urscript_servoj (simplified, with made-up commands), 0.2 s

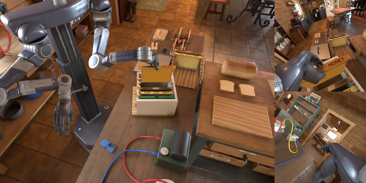R joints 75 71 -129 131 -19 -102 109, 410 -339 292, 44 -37 -82, 63 -52 57, 96, tips 15 -12 123, 21 106 124, 4 106 125, -13 107 122, -28 104 102. L joints -46 62 60 83 -99 -103 102, 484 270 328, 24 24 -94, 66 -75 -2, 15, tips 15 -31 124, 23 -61 125, 5 -61 125, -10 -43 56, -22 -42 50. Torso joints 703. Base. Camera 961 -434 1065, -44 48 -76, 74 67 -1
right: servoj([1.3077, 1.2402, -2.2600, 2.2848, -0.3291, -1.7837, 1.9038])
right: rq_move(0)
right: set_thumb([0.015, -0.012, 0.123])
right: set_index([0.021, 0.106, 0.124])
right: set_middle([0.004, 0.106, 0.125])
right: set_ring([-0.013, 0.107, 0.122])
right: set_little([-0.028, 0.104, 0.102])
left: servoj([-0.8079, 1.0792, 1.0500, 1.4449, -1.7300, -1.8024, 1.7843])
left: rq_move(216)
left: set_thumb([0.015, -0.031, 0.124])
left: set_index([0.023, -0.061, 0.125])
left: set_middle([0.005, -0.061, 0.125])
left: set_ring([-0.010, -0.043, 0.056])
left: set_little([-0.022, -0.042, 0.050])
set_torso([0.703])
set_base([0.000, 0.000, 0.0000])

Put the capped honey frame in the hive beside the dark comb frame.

right: servoj([1.3117, 1.2413, -2.2645, 2.2849, -0.3318, -1.7808, 1.9072])
left: servoj([-0.8070, 1.0794, 1.0449, 1.4456, -1.7299, -1.8079, 1.7807])
left: rq_move(255)
left: set_thumb([0.018, -0.057, 0.114])
left: set_index([0.022, -0.048, 0.120])
left: set_middle([0.005, -0.047, 0.119])
left: set_little([-0.021, -0.041, 0.051])
